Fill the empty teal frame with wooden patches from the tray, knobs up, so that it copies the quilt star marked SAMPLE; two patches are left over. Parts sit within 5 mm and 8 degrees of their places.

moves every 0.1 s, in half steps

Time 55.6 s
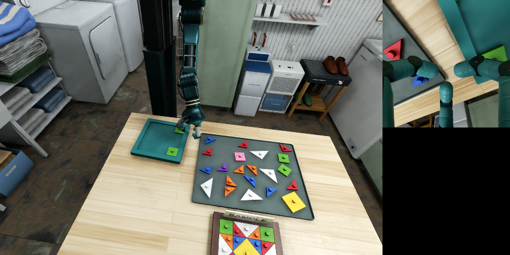C547 R509664395500600501462499592024t500480636i517510637m483510637e503641467

R592498433497466499500
R596500436497466499500
R596500442497466499500
R590500449497470499500
R573500462497476499500
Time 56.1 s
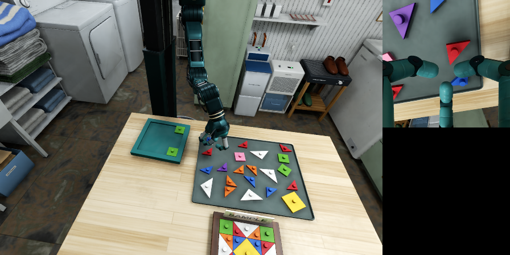C547 R530664380499600501438499578024t500480636i517510637m483510637e513626455

R552500474499484498500
R525500488499492498500
hold
hold
hold
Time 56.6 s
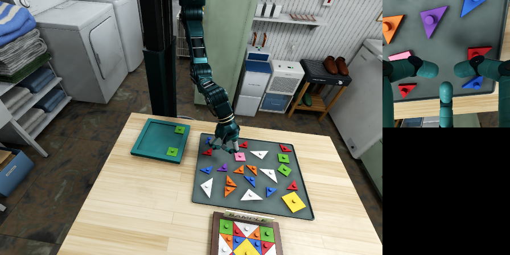C547 R539664376500600501431500572024t500480636i517510637m483510637e516621452

R500502500 B504500501
B516500502
B533500503
B546500501
B550499500
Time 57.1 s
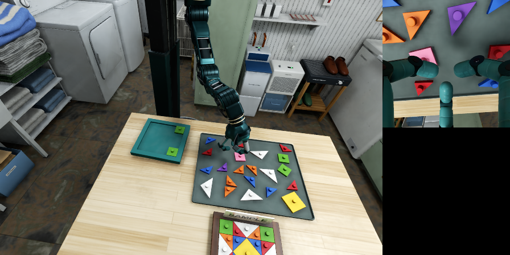C547 R553664374501600500429500571024t500480636i517510637m483510637e528621449

B545499501
B532499501
B516499501
B513499508
B524500525
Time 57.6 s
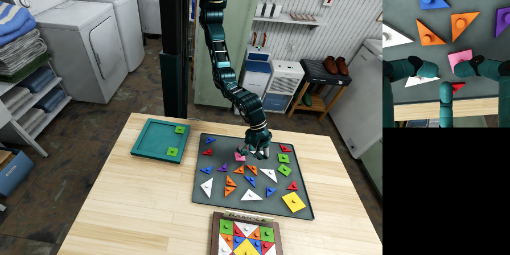C547 R569664369500600500429500570024t500480636i517510637m483510637e543621445

R504500500 B539501542
R519506499 B548501548
B546501545
B535500535
B517500518
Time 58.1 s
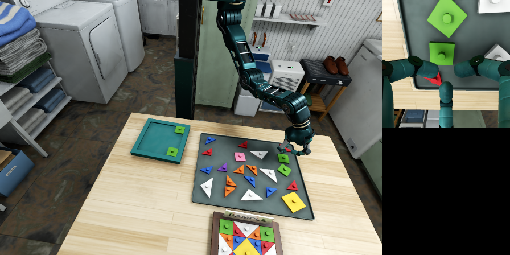C547 R613665375499600501419499559024t500480636i517510637m483510637e575621446

R481492501
R487496499499500498500
hold
hold
hold
